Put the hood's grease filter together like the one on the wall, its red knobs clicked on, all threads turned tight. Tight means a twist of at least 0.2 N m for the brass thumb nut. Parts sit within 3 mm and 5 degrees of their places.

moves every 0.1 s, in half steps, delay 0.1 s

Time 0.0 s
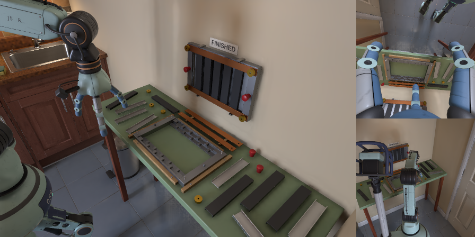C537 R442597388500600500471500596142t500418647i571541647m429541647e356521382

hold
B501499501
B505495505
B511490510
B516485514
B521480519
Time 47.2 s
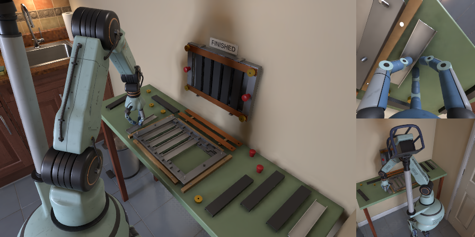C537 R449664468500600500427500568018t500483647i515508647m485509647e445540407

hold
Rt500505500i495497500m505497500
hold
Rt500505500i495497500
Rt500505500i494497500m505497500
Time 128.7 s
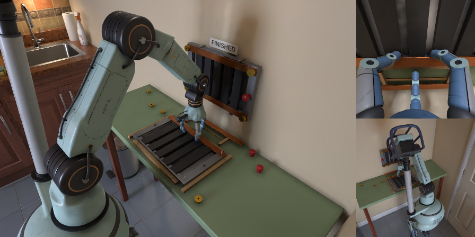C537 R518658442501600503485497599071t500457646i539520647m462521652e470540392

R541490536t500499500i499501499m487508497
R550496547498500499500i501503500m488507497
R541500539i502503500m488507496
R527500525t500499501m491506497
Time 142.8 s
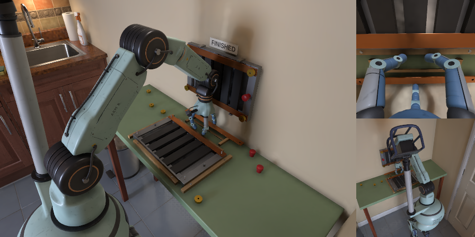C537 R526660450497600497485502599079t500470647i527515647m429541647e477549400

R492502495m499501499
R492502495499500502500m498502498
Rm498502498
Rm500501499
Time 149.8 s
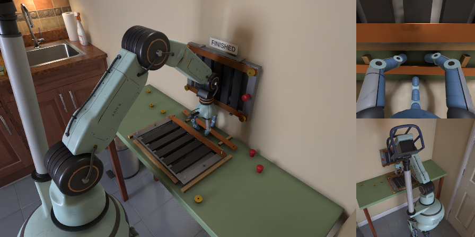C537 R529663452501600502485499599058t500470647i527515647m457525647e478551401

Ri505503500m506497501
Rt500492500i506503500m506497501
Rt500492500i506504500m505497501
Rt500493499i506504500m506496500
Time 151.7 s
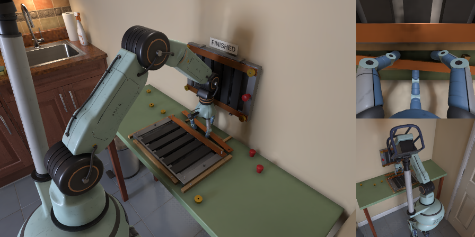C537 R529663452501600502485499599059t500455646i539522647m480511647e478551401

Rt500500501
hold
Rt500501501m501500500
Rm500501501
Rt500502500m500502502
Rt500502499
R500500500500502500500m500500501
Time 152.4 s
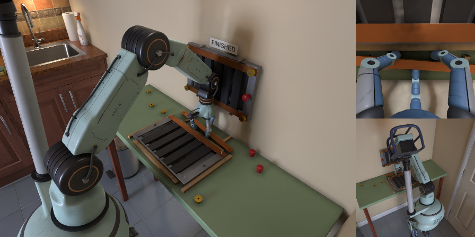C537 R529663452501600502485499599059t500455647i539522647m481512647e478551401

R501500503500508500500t500500498m499500500
R499500504500512500500t500499499m499499499
R499500504500512500500
R501500503500508500500t500499501
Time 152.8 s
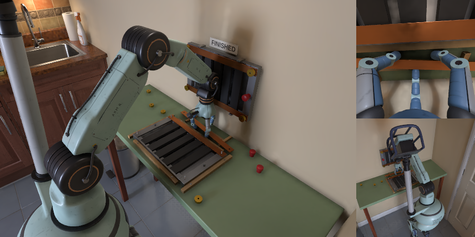C537 R529663452501600501491499600059t500456646i539522647m480511647e478551401

R500500500500504500500
R500500500
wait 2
Rt500502500i498499500m502499500
Rt500505500i495498500m504498500
Rm504498500
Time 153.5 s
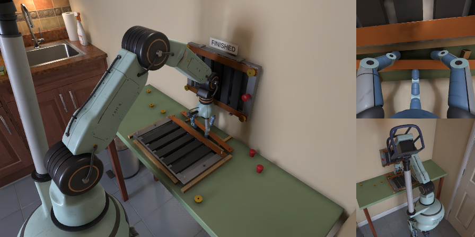C537 R529663452502600501494499600056t500457647i537521647m481510646e478551401

Rt500505500i495497500m504498500
Rt500505500i495497500m501500500
Rt500505500i499500500
Rt500505500
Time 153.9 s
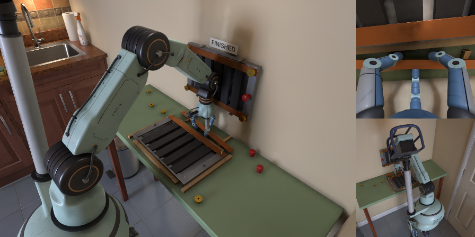C537 R529663452502600501494499600049t500462647i534519647m482510647e478551401

Rt500501499i496498499m505497498
Rt500503499i492496498m508495496
Rm509495496
Rt500504499i494498499
Ri495500499m507496497
hold
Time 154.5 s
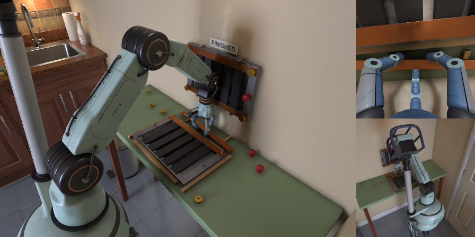C537 R529663452502600501494499600045t500464646i531517646m483510647e478551401

hold
Rm507495497
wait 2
R500482500
R497462498i495501499m507495497
R479452481
R456454464500498500500i495498499m508496497
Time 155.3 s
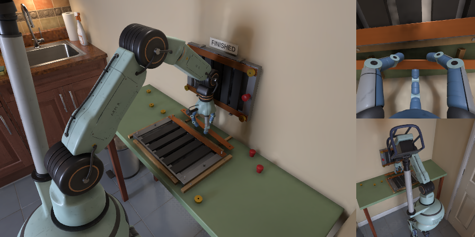C537 R528658452502600502494498600045t500464646i531517646m482510647e477549400

R437474449500496500500
R427488440497496501500
R424496438497496501500
R424498438499496502500
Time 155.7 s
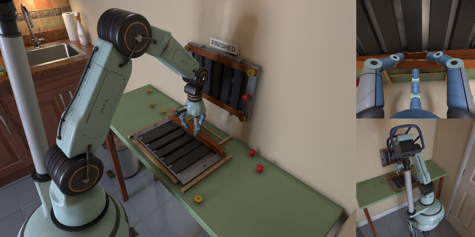C537 R513653439502600501491499600044t500464646i531516646m483510647e465536389

R422500437499496502500
R424500438499496502500
R425498439499496502500
R427498440499496502500
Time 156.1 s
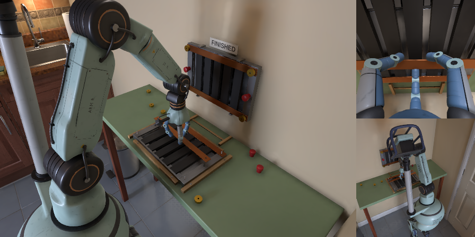C537 R498653427502600501488499599044t500464646i531516646m483510647e457530381

R432500446500496500500
R446500455
R463504469499498502500
R479506484
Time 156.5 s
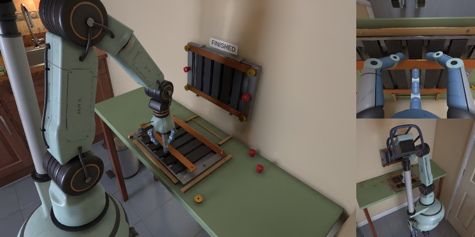C537 R484653416503600502486499599044t500464646i531516646m483510647e448525372

R492504495i495501499m507495497
hold
hold
Ri496499499m508496497
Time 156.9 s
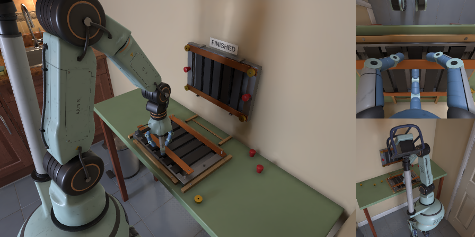C537 R482654415502600501485499599044t500464646i530516646m482509647e447524371

hold
R500500500
hold
hold
R491502492
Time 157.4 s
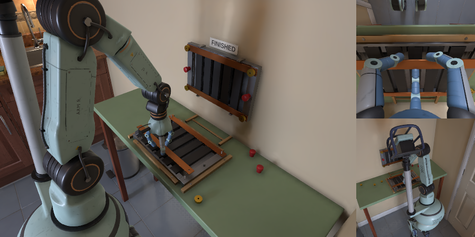C537 R482654415502600501485499599044t500464646i530516646m483510647e447524371

R483506482500498500500
R482508481
R485510483
R493510493
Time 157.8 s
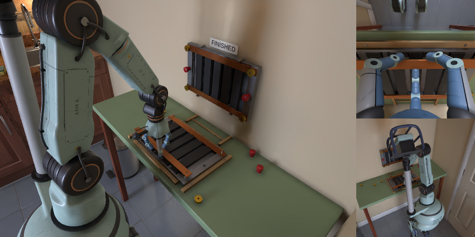C537 R479656411502600501484499599044t500464646i530516646m483510647e445524369

R498512499
R500512500
R500510500
R500506500
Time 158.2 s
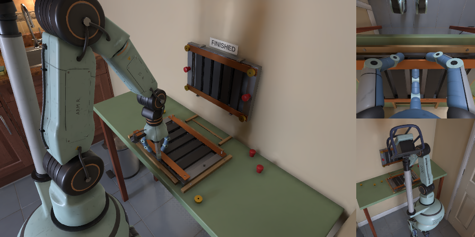C537 R479658411502600501485499599044t500464646i530515646m483510647e447524371

hold
hold
Rt500502500i498500500m504498499
Rt500499500i500500501m501500500
Rt500498500i502501500m498501500
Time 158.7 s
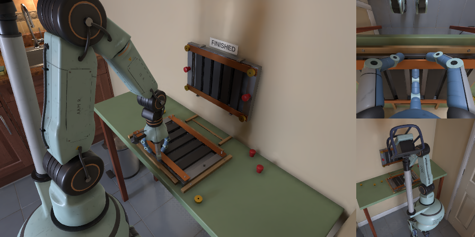C537 R479659411502600501485499599045t500463646i531516646m482510647e447524371

Rt500496500i503502500m496502500
hold
hold
Rt500503500i499499500m498501500
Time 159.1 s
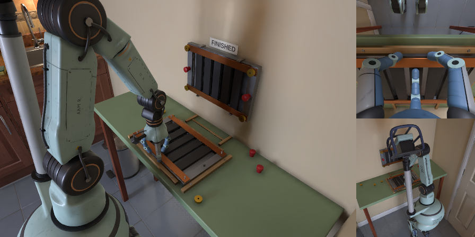C537 R479659411502600501484499599052t500460646i534517646m479512647e447524371

Rt500505500
Rt500504500
hold
R500490500
R501472498
